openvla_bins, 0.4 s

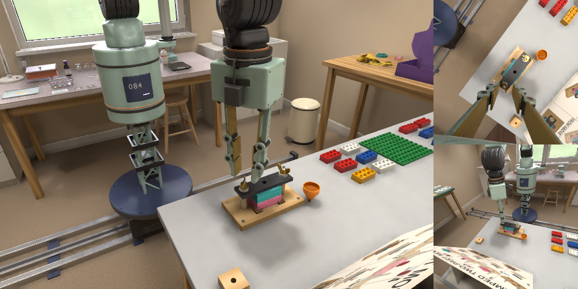R 67 52 636, 4 87 49, 84 23 -49, 40. Camera 500, -3 -87 -49

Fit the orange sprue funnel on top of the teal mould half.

163 107 128 115 70 84 87
